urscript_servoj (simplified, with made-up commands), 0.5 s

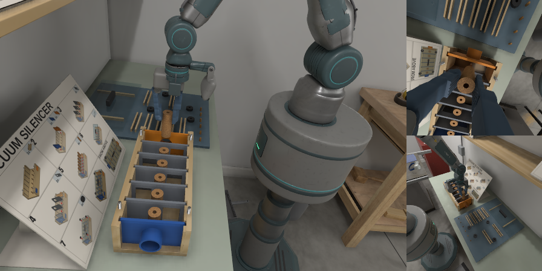R joints -18 28 120 0 32 -80, 470 144 180, 0 0 -100, -99 -15 0, 29. Torso joints 320. Base. Camera 353 820 621, 2 -81 -58, -98 -12 14
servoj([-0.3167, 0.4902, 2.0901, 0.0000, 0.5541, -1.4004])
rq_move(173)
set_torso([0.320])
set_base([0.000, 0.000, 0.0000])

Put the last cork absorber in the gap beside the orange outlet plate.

servoj([-0.3182, 0.5709, 2.0879, 0.0020, 0.4857, -1.4007])
rq_move(254)
set_base([0.000, 0.000, 0.0001])
